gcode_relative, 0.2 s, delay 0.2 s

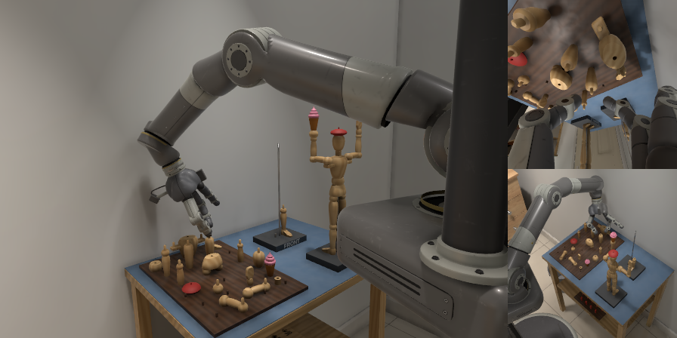R 644 258 118, -9 -41 -91, 95 -32 5, 38, tips 0 -31 176, 30 116 164, 0 29 178, -30 125 157. Camera -278 472 454, 91 -36 -19, -37 -93 -3

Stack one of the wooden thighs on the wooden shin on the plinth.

G91 G1 X0.1 Y0.2 Z-11.2 A0.0 B0.0 C0.0 S37.9
M100 (index) 0.0 1.4 -0.4
